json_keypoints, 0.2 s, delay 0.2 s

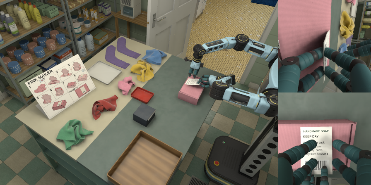R 569 -39 143, -1 0 -100, 0 -100 0, 25, tips 19 -20 131, 19 21 131, -19 21 131, -19 -21 131. L 504 -19 113, 86 0 -50, 50 0 86, 0, tips 18 4 129, 19 -5 130, -19 -5 130, -19 5 130. Base. Camera 327 1227 1233, 34 -60 -73, -87 -50 1
{"right": {"points": [569.9, -38.8, 263.1, 569.1, -16.2, 143.2, 569.2, -61.1, 143.1], "thumb": [18.5, -20.4, 131.2], "index": [18.6, 20.7, 131.1], "middle": [-18.6, 20.8, 130.7], "ring": [-18.6, -20.8, 131.1]}, "left": {"points": [400.2, -19.4, 172.8, 509.0, -19.2, 121.2, 498.9, -19.2, 103.9], "thumb": [18.4, 4.4, 129.4], "index": [18.6, -5.4, 129.7], "middle": [-18.6, -4.9, 129.9], "ring": [-18.6, 5.0, 129.7]}, "base": [0.0, 0.0, 0.000]}

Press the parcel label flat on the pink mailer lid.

{"right": {"points": [572.1, -17.6, 219.5, 572.0, 5.1, 99.5, 572.2, -39.7, 99.4], "thumb": [18.5, -20.3, 131.2], "index": [18.6, 20.7, 130.7], "middle": [-18.6, 21.0, 130.8], "ring": [-18.6, -20.7, 130.7]}, "left": {"points": [396.5, -19.1, 164.6, 505.3, -19.2, 112.9, 495.0, -19.1, 95.3], "thumb": [18.4, -16.6, 116.3], "index": [18.6, 28.5, 102.8], "middle": [-18.6, 28.7, 103.7], "ring": [-18.6, -27.8, 104.5]}, "base": [0.1, 0.1, 0.000]}
